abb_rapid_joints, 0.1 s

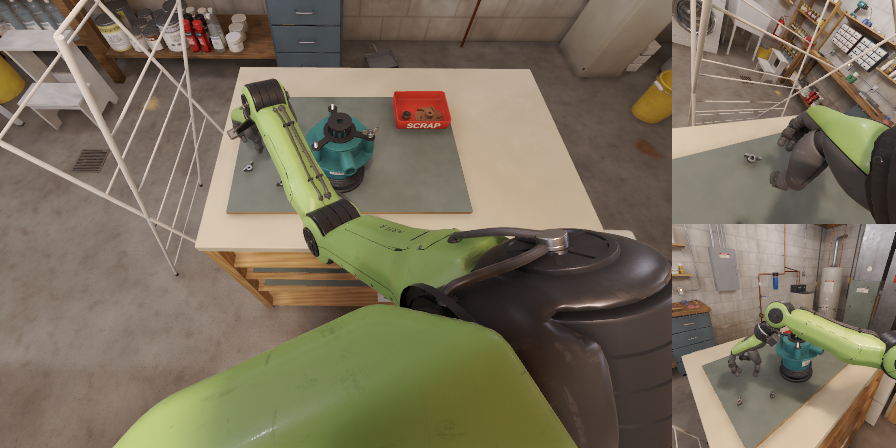R joints 38 -11 70 -71 -13, 676 -38 127, 2 1 -100, 96 29 3, 41, tips 15 19 124, 24 74 125, 7 75 126, -10 40 66. Torso joints 820. Base. Head -24 63. Camera 108 -26 694, 41 -18 -89, -40 -92 0
MoveAbsJ [38.0,-10.6,70.2,-71.0,-12.8], vmax, fine, tool0;
g_MoveTo 40.6;
Set_thumb [14.7,18.8,124.5];
Set_index [24.2,74.0,125.2];
Set_middle [6.8,74.8,125.5];
Set_ring [-10.4,40.4,65.9];
Set_torso [819.6];
Set_base [0.0,0.0,0.0];
Set_head [-23.7,63.1];

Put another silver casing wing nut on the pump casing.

MoveAbsJ [39.6,-11.6,57.4,-59.6,-13.8], vmax, fine, tool0;
g_MoveTo 40.7;
Set_thumb [14.9,18.4,124.2];
Set_index [24.3,73.9,125.3];
Set_ring [-10.4,40.4,66.0];
Set_base [-0.1,0.0,0.0];
